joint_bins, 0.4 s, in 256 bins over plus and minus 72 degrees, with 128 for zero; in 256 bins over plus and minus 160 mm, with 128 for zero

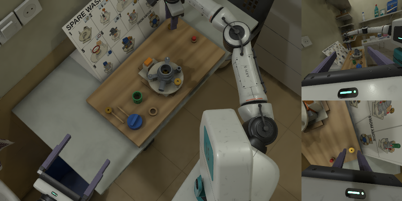R joints 101 49 -108 41 -78 89 -64, 560 -527 82, 0 0 -100, 82 -57 0, 44. L joints 39 38 -5 109 -60 76 -42, 432 108 328, 7 -100 -7, -99 -6 -9, 128. Torso joints 342. Camera 90 216 1493, 22 -28 -93, -81 -58 -2

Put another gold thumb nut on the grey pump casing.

124 129 128 130 128 123 129 88 128 128 128 128 128 128 128 255 128
